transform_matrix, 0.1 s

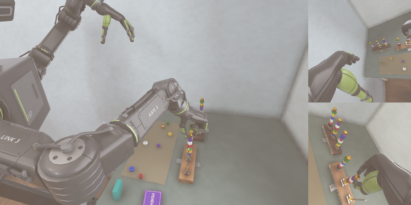R 627 -168 145, 0 0 -100, 99 17 0, 9, tips 16 30 125, 15 65 126, 6 44 77, -10 41 68, -21 40 61. L 425 141 438, 0 0 -100, -100 0 0, 96, tips 15 12 123, 21 -106 124, 4 -106 125, -13 -107 122, -28 -104 102. Base. Camera 393 -632 544, 19 86 -47, 97 -24 -4
right matrix: -0.170 0.985 -0.002 0.627 0.985 0.170 -0.002 -0.168 -0.002 -0.002 -1.000 0.145; gripper: 0.009; thumb: 0.016 0.030 0.125; index: 0.015 0.065 0.126; middle: 0.006 0.044 0.077; ring: -0.010 0.041 0.068; little: -0.021 0.040 0.061
left matrix: 0.001 -1.000 -0.002 0.425 -1.000 -0.001 0.000 0.141 0.000 0.002 -1.000 0.438; gripper: 0.096; thumb: 0.015 0.012 0.123; index: 0.021 -0.106 0.124; middle: 0.004 -0.106 0.125; ring: -0.013 -0.107 0.122; little: -0.028 -0.104 0.102
base: 0.000 0.000 0.000

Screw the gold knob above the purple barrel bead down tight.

right gripper: 0.007; thumb: 0.004 0.033 0.125; index: 0.026 0.063 0.126; ring: -0.010 0.041 0.067
left matrix: 0.001 -1.000 -0.002 0.425 -1.000 -0.001 -0.001 0.141 0.001 0.002 -1.000 0.438
